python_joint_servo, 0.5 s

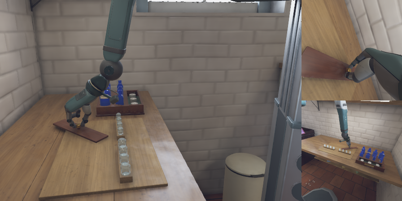R joints -14 93 74 -29 -33, 626 131 837, 24 -28 -93, 77 64 0, 5, tips 15 32 124, 16 60 125, 7 44 66. Torso joints 947. Camera 145 840 1159, 28 -92 -28, -96 -29 0
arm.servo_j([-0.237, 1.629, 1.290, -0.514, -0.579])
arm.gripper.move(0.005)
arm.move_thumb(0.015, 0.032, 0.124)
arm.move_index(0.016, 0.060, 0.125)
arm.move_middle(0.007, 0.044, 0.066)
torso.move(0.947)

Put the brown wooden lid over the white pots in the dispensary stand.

arm.servo_j([-0.225, 1.408, 1.530, -0.533, -0.582])
arm.gripper.move(0.000)
arm.move_thumb(0.016, 0.037, 0.123)
arm.move_index(0.017, 0.056, 0.124)
